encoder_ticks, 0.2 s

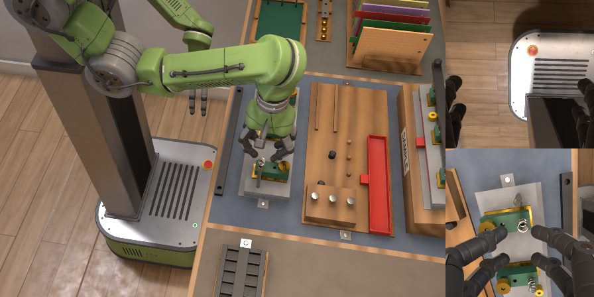R joints 4 -43 64 90 122 144 -54, 356 -220 922, 0 0 -100, -99 13 0, 26, tips 18 -21 146, 18 21 147, -18 21 147, -18 -21 147. L joints -22 -31 -10 93 163 61 -85, 126 179 603, 0 0 -100, 0 -100 0, 126, tips 18 74 147, 18 -74 147, -18 -74 147, -18 74 147. Torso joints 777. Base. Camera 357 -750 1692, -10 55 -83, 99 17 -1
2098,1558,2779,3073,3441,3692,1432,26,18,-21,146,18,21,147,-18,21,147,-18,-21,147,1803,1691,1940,3110,3908,2747,1081,126,18,74,147,18,-74,147,-18,-74,147,-18,74,147,777,0,0,2048

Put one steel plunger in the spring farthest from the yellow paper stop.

2123,1581,2864,2976,3423,3716,1263,26,18,-21,146,18,21,147,-18,21,147,-18,-21,147,1803,1692,1940,3110,3908,2748,1080,126,18,74,147,18,-74,147,-18,-74,147,-18,74,147,777,0,0,2048
